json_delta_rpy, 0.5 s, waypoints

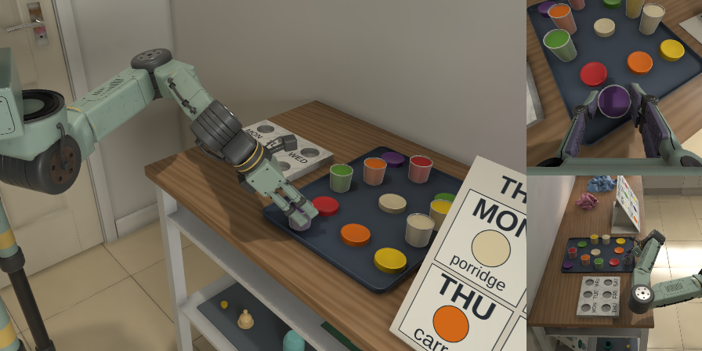R 675 -156 54, 63 -14 -77, -21 -98 0, 47. Base. Camera 293 -852 629, 33 77 -54, 92 -40 0

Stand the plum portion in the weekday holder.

{"arm": {"position": {"x": 0.9, "y": 13.3, "z": 49.6}, "rotation": {"roll": 0.1, "pitch": 0.0, "yaw": 1.5}, "grip": 0.36}, "base": {"forward": -0.3, "left": 0.2, "turn_left": 0.0}}
